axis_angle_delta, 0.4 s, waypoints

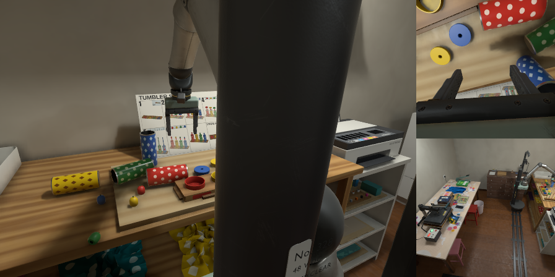R 608 -30 174, 9 -3 -100, 23 97 -1, 81. Base. Camera -148 221 419, 86 -40 -33, -42 -91 1

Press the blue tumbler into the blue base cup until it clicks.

position: 9.0 10.3 2.9; rotation: 0.06 0.39 0.92 13.6
base: 0.0 0.0 0.0
